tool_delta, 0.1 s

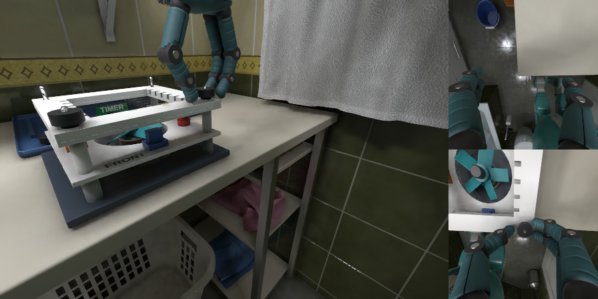R -28 45 286, 1 100 0, 63 -1 78, 28, tips 0 -23 145, 12 22 146, -12 22 146. L -394 -8 -41, 0 100 0, 76 0 65, 126, tips 0 75 145, 12 -74 147, -12 -74 147. Base. Head -40 26. Camera 896, 0 44 90, 100 0 0

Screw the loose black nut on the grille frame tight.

R499501500500500444501t500500500i500500500m500500500 B500500500
